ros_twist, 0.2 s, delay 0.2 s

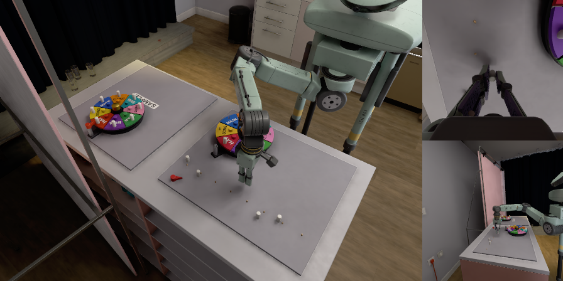R 706 -72 70, 1 0 -100, -100 -8 -1, 13. Base. Camera 1236 188 855, -55 -42 -72, -60 80 -1

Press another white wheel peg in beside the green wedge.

twist: {linear: {x: -0.213, y: -0.047, z: 0.059}, angular: {x: 0.00, y: 0.00, z: 0.00}}
gripper: {position: 0.000}
cmd_vel: {linear: {x: 0.000, y: 0.000}, angular: {z: 0.00}}
